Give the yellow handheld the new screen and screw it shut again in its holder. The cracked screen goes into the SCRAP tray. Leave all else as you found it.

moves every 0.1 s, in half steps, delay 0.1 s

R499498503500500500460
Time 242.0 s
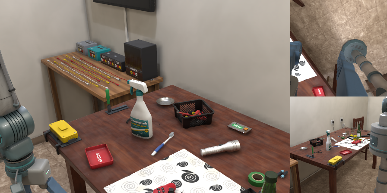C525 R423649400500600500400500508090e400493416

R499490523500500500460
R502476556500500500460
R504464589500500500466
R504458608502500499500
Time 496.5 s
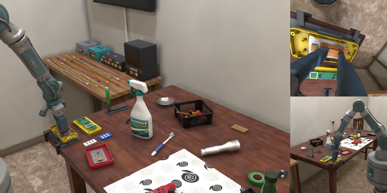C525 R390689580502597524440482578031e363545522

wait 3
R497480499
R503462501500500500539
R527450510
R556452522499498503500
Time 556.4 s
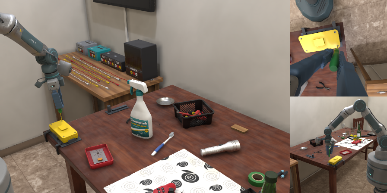C525 R389668592508600500493501600017e354544524

R504500488499628498500
R502500487499628498500
R500500487500628500500
R498500486498628501500
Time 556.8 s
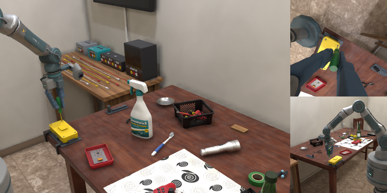C525 R390668590505600494573501568017e356545525

R496500487498628501500
R494498489498618501500
R494492494
R497486499498506501500
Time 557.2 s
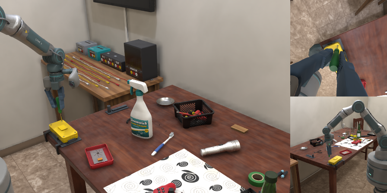C525 R390668588498600493599501488017e358546525

R499484504500442500500
R502488508500400500500
R501494508500380500500
R499494509502376499500
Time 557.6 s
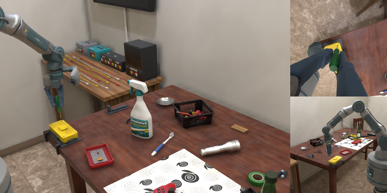C525 R390666589500600492599502515017e357545525

R496494508502376499500
R496492506502376499500
R492494507502376499500
R491492505502376499500
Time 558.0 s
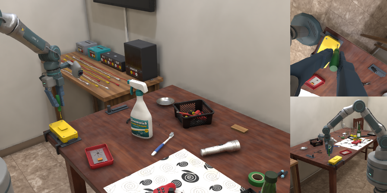C525 R390665591506600494552502585017e355544525

R490494501502376499500
R490496501501378502500
R489496499501378502500
R489496497500376500500
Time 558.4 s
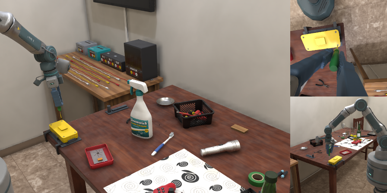C525 R388665592509600501479501598017e353542522

R487498494500374500500
R489498493500376500500
R493498492501376502500
R494496489501376502500
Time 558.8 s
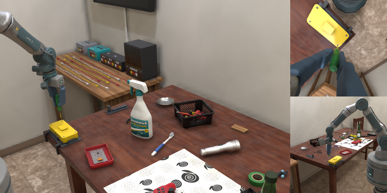C525 R386665592505600508407501537017e353540519

R496496489500376500500
R496498489500376500500
R499498490500374500500
R501498489500374500500
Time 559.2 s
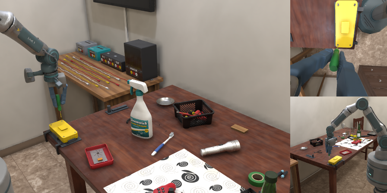C525 R385665590497600509412501453017e355540518

R505496490499376498500
R505498490499376498500
R506498492499376498500
R506498494500384500500
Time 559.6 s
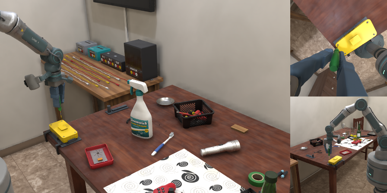C525 R386665588492600503480502402017e357542519

R503496497500424500500
R501496497499468498500
hold
hold
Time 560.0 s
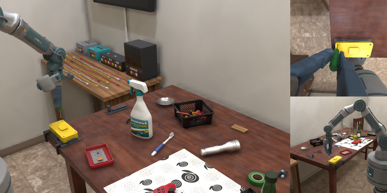C525 R388665588491600498535501406017e358543521

R497498499
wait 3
R497496499500498500500
hold
R499500498
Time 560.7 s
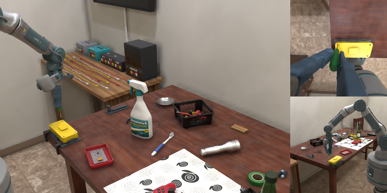C525 R387665588492600498536501407017e358543521

R499508498502498499500
R499512498
R497510499500498500500
R497506499
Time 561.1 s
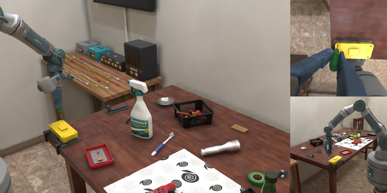C525 R388667588492600498537501407017e358544522

R497504499
R497502499
hold
hold
R493500498500550500500
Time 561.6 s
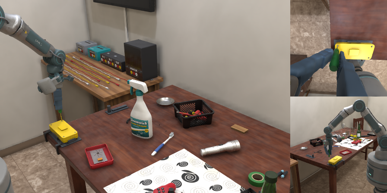C525 R388668588492600498537501407017e359544523

R487500500500600500500
R486500502502626499500
R489500506501626502500
R492500509501626502500
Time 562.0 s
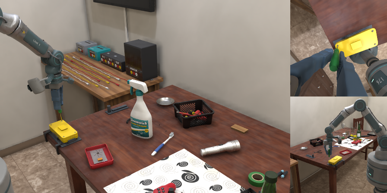C525 R386668588493600503483501401017e357543521

R495500510501628502500
R497500509500628500500
R499500509503628501500
R501500508503626501500
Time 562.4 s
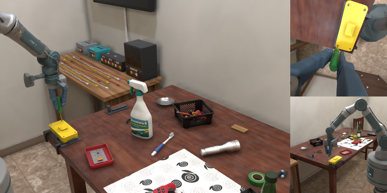C525 R385668590498600507413501451017e356542520

R504500507502626499500
R506500506500628500500
R508500504502628499500
R509500501502628499500
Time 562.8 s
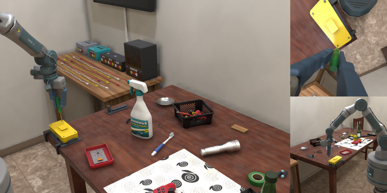C525 R386668592504600506407501537017e354542521

R508500499502626499500
R510500497500626500500
R509500495500628500500
R508500493500628500500
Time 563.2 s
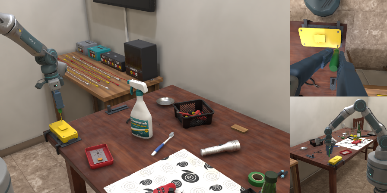C525 R388668592508600501471501596017e354543524

R505500490499628498500
R504500488499628498500
R502500487499628498500
R500500487500626500500
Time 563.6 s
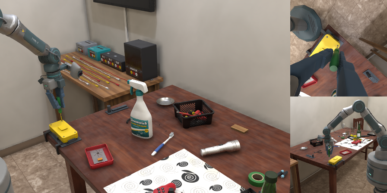C525 R390668591506600495557501582017e356545525

R498500486498626501500
R494500487498628501500
R492498490498618501500
R494492494
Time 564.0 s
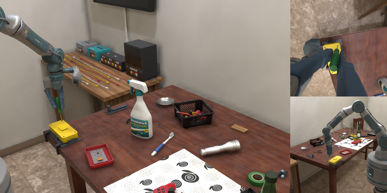C525 R390668589499600493600501508017e358546525

R497486499498504501500
R501484504498440501500
R502488508500400500500
R501494508502380499500
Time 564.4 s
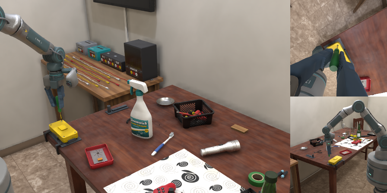C525 R390666589498600492600501495017e358546525

R499494509502378499500
R496494508502376499500
R496494506502376499500
R491492505502376499500
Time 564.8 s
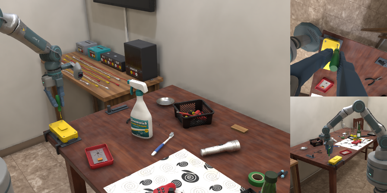C525 R390666591505600493569501572017e356545525

R491492505502378499500
R489494504501376502500
R490496501501376502500
R489496499501376502500
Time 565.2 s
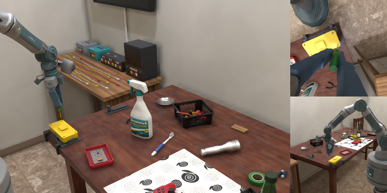C525 R388665592508600500490501599017e353543523

R489496497502376499500
R490498495500376500500
R489498493500376500500
R493498492500376500500
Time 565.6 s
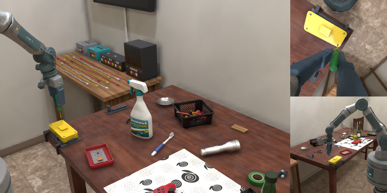C525 R387665592506600507417501556017e353541520

R492496490500376500500
R496496489500376500500
R496498489500376500500
R498498488500376500500
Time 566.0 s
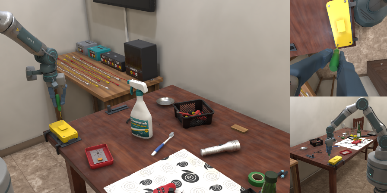C525 R385665590499600509404502473017e354540518

R501498489498374501500
R505498490498374501500
R505498490500376500500
R506496492500376500500
